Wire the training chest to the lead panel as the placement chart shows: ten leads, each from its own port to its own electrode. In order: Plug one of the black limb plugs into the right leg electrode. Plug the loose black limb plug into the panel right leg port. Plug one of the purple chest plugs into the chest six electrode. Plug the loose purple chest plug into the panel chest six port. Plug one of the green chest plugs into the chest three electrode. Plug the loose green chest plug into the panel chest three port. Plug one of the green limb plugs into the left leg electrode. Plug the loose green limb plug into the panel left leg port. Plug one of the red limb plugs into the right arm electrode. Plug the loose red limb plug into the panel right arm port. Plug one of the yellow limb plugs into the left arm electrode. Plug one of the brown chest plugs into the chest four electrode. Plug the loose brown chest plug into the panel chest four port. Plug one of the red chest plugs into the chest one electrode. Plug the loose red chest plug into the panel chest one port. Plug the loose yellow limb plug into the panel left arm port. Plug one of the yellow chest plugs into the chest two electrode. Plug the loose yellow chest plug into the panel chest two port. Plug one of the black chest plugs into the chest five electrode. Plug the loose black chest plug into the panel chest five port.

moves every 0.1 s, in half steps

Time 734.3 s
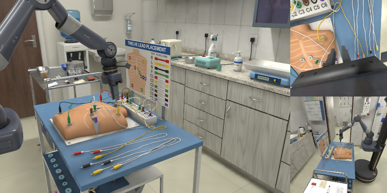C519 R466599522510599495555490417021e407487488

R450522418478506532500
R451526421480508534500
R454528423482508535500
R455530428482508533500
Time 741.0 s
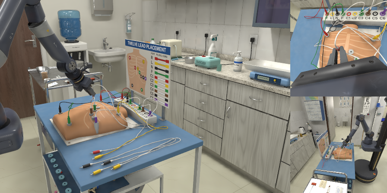C519 R433604560536578551582500442011e390483499

R502540500498500500500
R500520498498500501500
hold
hold
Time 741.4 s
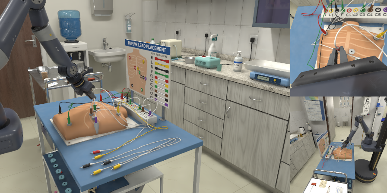C519 R433610560535579550582500442011e392486502

hold
R502482500
R504468501
R502460499
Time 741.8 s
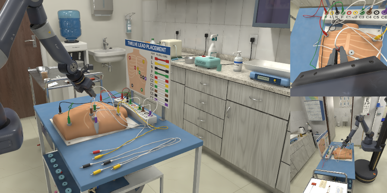C519 R434605561535579550582500442011e391484500

R502460499
R497470493
R495486488
R492502484
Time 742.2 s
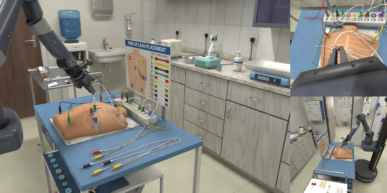C519 R433600560535579550582500442011e388481496

R490514483
R493526488
R497532497
R501534502
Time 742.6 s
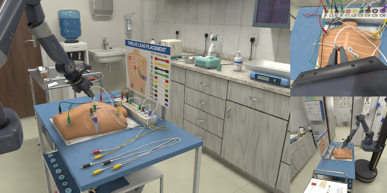C519 R432606558535579550582500442011e390483499

R503528503
R504516501
hold
hold
hold
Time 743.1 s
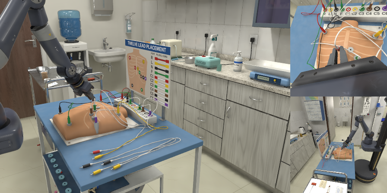C519 R433610558535579550582500442011e392486502

R500498502
R501498504
R501506502
R500514500
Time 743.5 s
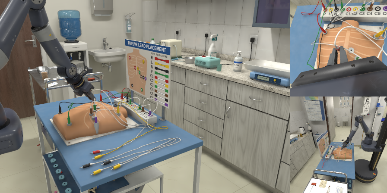C519 R433611559535579550582500442011e392486502

R500514498
R500508498
R502504500
R503500505
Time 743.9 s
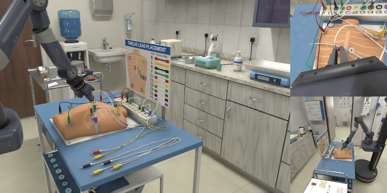C519 R433613560535579550582500442011e393488504

R503498505
R503498503
hold
hold
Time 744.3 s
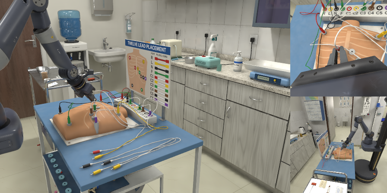C519 R434612561535579550582500442011e393488504

R500502498
R500506500
R502506500
R500506500
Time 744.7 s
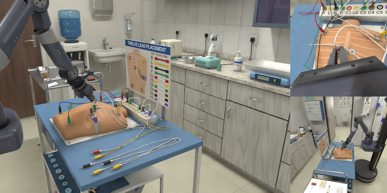C519 R434613561535579550582500442011e394489505

hold
hold
hold
R500514498
R499526498
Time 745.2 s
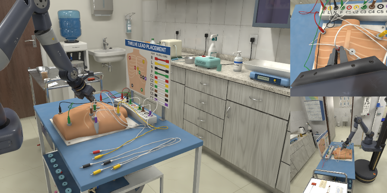C519 R434615561536579551582500442011e394490505

R499528498
R499526496
R499522498
R499520498
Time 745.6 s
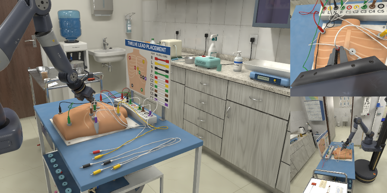C519 R434616561537577552582500442011e395492507

R499510498
R499500498
R499496498
hold
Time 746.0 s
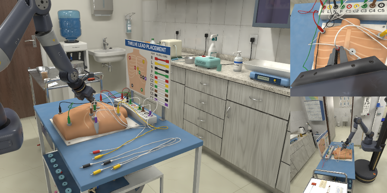C519 R434616561536579550582500442011e395491506

hold
R499496496500500500510
hold
R499498498
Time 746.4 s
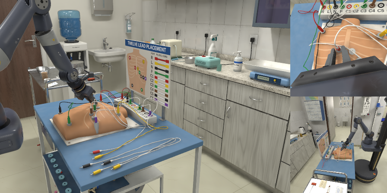C519 R434616561536579550582500442021e395491506

hold
hold
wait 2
R497478493
R495458486498500500500
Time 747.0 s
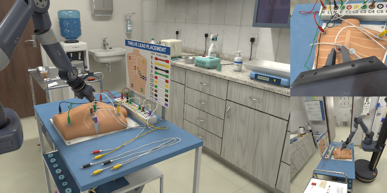C519 R434614560535579550582500442021e394490505

R495438478493500503500
R495424470490500506500
R501416453486502507500
R507418438484506508500
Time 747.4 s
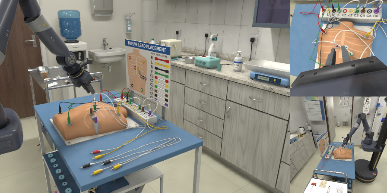C519 R433597552533584543581498441021e387478493

R514432423479510511500
R520450414476512515500
R525470413475514519500
R526488416475516521500
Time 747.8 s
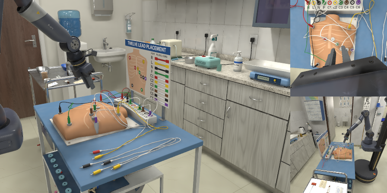C519 R437587536527593527577497436021e382471479

R527502422475516521500
R527512428475514521500
R526518434474514523500
R525522438476514525500
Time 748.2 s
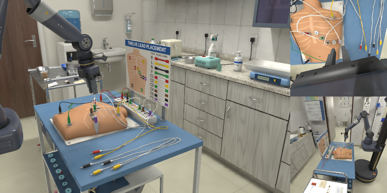C519 R443590519510599504569496427021e388472478

R524526440478514526500
R522530442478512526500
R521532445478512526500
R520534449479512526500
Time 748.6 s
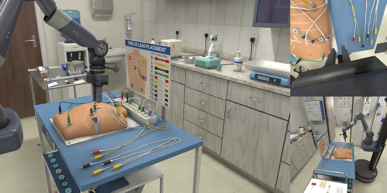C519 R448597507490599487562496422021e400479481

R520538449481512526500
R518540449481512526500
R518542451481512528500
R517544453483512529500
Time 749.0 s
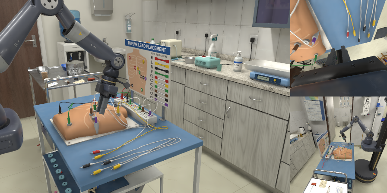C519 R452606496468591476555497417021e415491483

R517546455483512527500
R517550453485512529500
R517556455485510529500
R515560456485510529500
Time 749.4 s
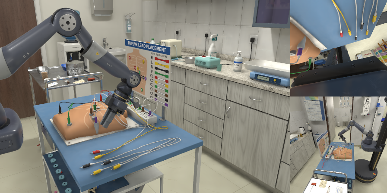C519 R457617487446579469548499413021e430509483

R509560463487510528500
R507554471491508522500
R502542482495504513500
R500530490496502507500
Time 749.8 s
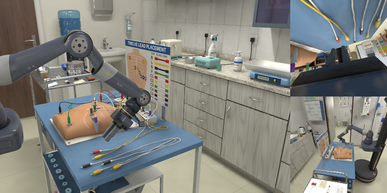C519 R458628481434568468544500410021e439528481

R499514496
hold
hold
R498500500
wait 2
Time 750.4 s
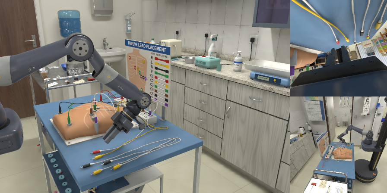C519 R458630481433567467544500410021e440531481

hold
R498500500
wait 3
R483506492500500502500
R467514484499502504500
R458524480498504508500
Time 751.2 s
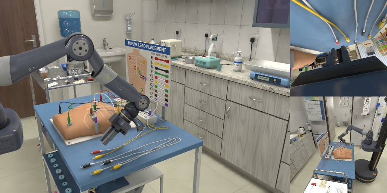C519 R455631480432566467543500410021e440530481

R457532482496506509500
R470532487496506507500
R485528492
R495520497
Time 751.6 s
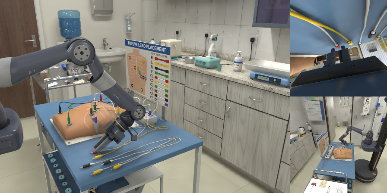C519 R448638477427561469540500408021e442535480

R498510500
R500506500
R500506500500500498479
hold
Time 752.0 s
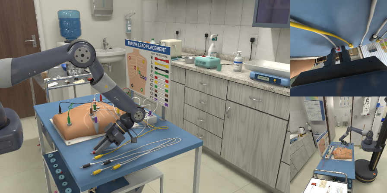C519 R448640477427561469540500408021e442537480

R498502501
hold
hold
hold
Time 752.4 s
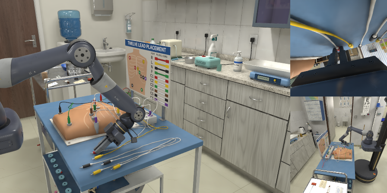C519 R448640477428562468540500408010e442536480

hold
hold
hold
R498482500503500497500
R500460502504498493500
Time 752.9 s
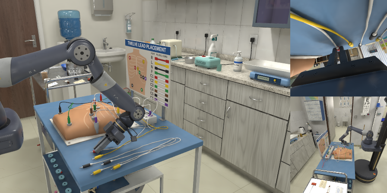C519 R448637477429563469540500408011e441535480

R502434509505498487500
R504420517507496481500
R508412529510494474500
R511414540513492470500
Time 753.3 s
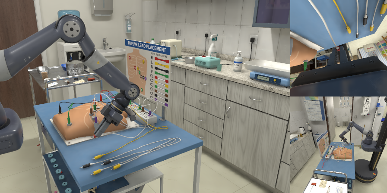C519 R450623481439574471543499410011e434514480

R513420550514490468500
R516430555514490468500
R517438559516488469500
R518444564518488469500
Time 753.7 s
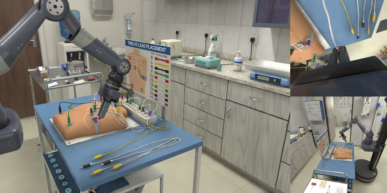C519 R454606495464590476551498414011e421496482

R520450571518488469500
R522456573517488471500
R523460575519488472500
R524464580520488470500
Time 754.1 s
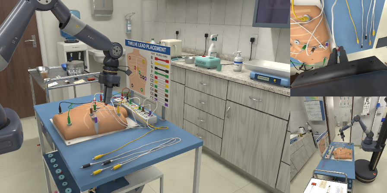C519 R459596512488598487558497419011e410487484

R525468586521488472500
R528472591521488472500
R531478596523488473500
R532484600525488473500
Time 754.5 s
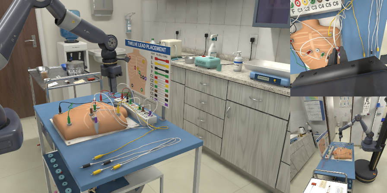C519 R465591532509600503565497424011e404485488

R533490604525490473500
R534496607524490475500
R535504605524492477500
R535512605524492477500
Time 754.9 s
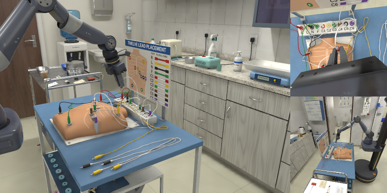C519 R473591556526594522569498428011e404489495

R533522602522492478500
R532532598521494482500
R532546592520494484500
R530556583518494484500
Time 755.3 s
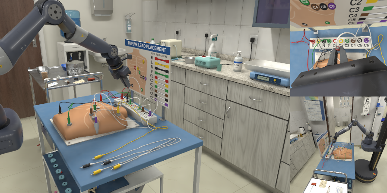C519 R480599578536586536573499431011e408500505

R527570570515496487500
R522580556514498491500
R516582539512500493500
R509574521508500494500
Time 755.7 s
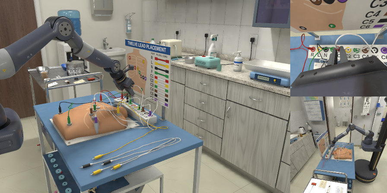C519 R484616590541579545573500432011e413516513

R504558507
R502536500
R500516498
hold
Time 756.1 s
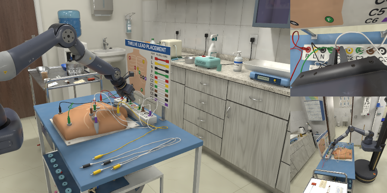C519 R484623590542579545574500432011e415524516

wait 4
R501496496
hold
hold
hold
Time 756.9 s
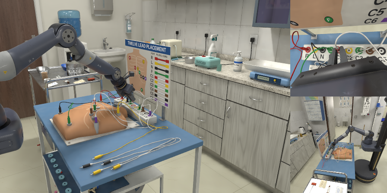C519 R485623590542579545574500432011e415523515

R499498504
R498500508
R499506506
R500514500
